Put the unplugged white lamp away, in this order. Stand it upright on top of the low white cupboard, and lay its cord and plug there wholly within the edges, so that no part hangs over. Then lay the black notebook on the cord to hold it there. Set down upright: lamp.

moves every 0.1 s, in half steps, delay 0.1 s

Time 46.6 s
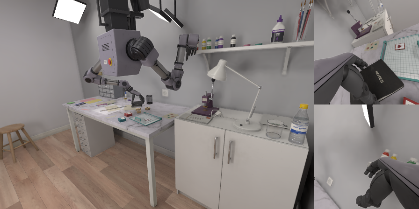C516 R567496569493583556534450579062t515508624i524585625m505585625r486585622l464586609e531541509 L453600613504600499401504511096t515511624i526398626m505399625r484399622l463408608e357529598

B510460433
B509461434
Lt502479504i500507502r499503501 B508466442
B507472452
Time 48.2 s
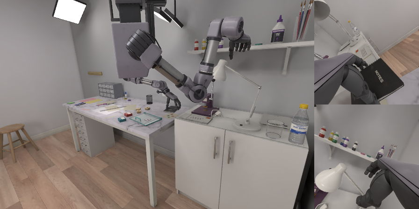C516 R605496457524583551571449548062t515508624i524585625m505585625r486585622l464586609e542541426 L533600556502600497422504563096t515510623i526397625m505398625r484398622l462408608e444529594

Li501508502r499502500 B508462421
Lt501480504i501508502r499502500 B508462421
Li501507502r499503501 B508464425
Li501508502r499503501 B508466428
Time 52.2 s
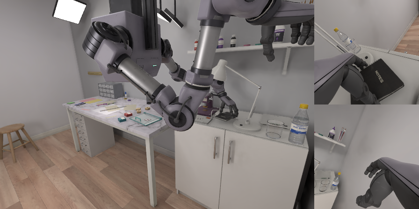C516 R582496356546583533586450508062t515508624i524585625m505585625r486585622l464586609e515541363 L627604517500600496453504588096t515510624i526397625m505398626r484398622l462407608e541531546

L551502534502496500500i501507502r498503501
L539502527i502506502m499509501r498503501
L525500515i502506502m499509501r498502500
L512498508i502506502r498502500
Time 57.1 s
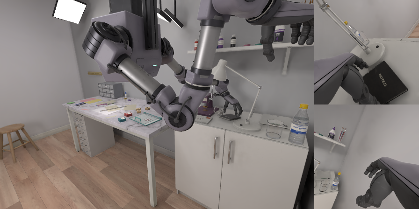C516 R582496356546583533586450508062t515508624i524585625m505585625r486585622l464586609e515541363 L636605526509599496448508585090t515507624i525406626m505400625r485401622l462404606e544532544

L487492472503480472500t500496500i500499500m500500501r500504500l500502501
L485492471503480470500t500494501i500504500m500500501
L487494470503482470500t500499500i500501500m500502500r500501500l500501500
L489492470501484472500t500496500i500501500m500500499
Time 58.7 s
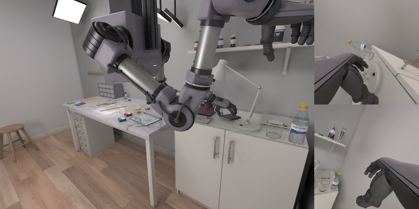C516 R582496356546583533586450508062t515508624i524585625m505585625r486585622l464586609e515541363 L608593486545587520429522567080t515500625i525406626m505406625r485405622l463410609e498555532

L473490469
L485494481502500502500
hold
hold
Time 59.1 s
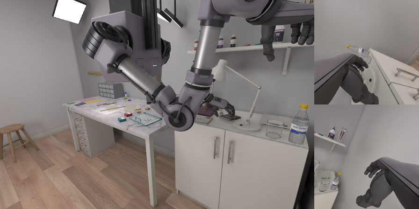C516 R582496356546583533586450508062t515508624i524585625m505585625r486585622l464586609e515541363 L602591480543587522428519567080t515500625i525406626m505406625r485405622l463410609e494560524

L500500500
hold
L496498500500498500500
L490496504500496500500
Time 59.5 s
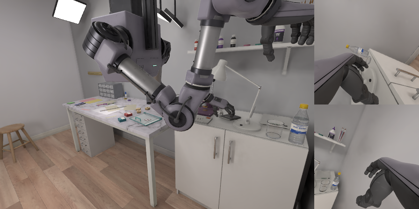C516 R582496356546583533586450508062t515508624i524585625m505585625r486585622l464586609e515541363 L602591480543587522428519567080t515500625i525406626m505406625r485405622l463410609e493560524

L478492507500494498500
L464486511500490496500
L456482514500488496500
L455480516500488496500
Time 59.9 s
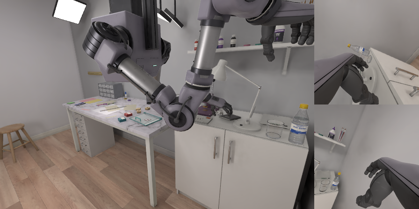C516 R582496356546583533586450508062t515508624i524585625m505585625r486585622l464586609e515541363 L596588482544587525424520562080t515500625i525406626m505406625r485405622l463410609e486558524

L461482516500490496500
L470486511500492498500
L484492505500494500500
L494498502
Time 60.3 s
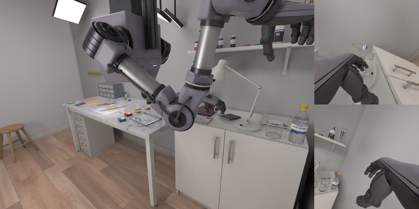C516 R582496356546583533586450508062t515508624i524585625m505585625r486585622l464586609e515541363 L589585485544586527421522557080t515500625i525406626m505406625r485405622l463410609e479556524

hold
L500500500
hold
hold
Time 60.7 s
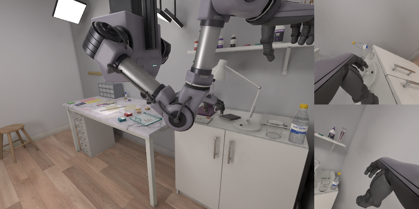C516 R582496356546583533586450508062t515508624i524585625m505585625r486585622l464586609e515541363 L588585485543586528420522556080t515500625i525406626m505406625r485405622l463410609e478556524

hold
hold
hold
hold
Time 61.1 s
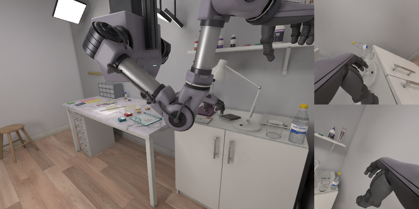C516 R582496356546583533586450508062t515508624i524585625m505585625r486585622l464586609e515541363 L588585485543586528420522556080t515500625i525406626m505406625r485405622l463410609e478556524

hold
hold
hold
hold
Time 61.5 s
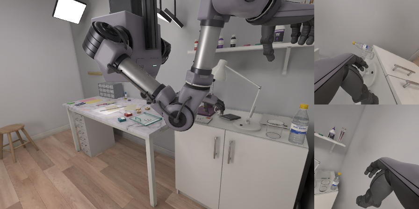C516 R582496356546583533586450508062t515508624i524585625m505585625r486585622l464586609e515541363 L588585485543586528420522556080t515500625i525406626m505406625r485405622l463410609e478556524

done
